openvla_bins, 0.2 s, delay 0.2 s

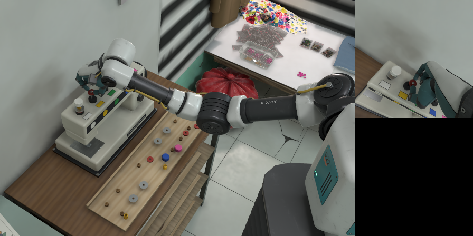R -269 -81 1328, -7 66 75, -86 -42 29, 8, tips 17 31 107, 18 62 108, 6 45 64, -10 42 58, -22 41 52. Base. Camera 1207, 7 -66 -75

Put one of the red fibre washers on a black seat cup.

128 130 131 128 128 128 0 128 128 128 128 128 128 128 128 128 128 128 128 128 128 128 128 128 128
